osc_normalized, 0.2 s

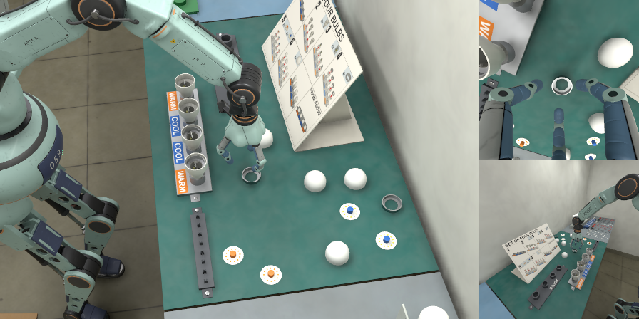R 558 28 72, -1 0 -100, 95 30 -1, 59, tips 0 -37 147, 33 19 147, -32 18 146. Base. Camera 710 -908 1265, -11 61 -78, 99 15 -2

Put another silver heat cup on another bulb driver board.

[0.069, -0.027, -0.142, -0.003, 0.007, 0.001, 0.17, 0.000, 0.000, 0.000, 0.000, 0.000, 0.000, 0.000, 0.000, 0.000, 0.000, 0.000, 0.000]
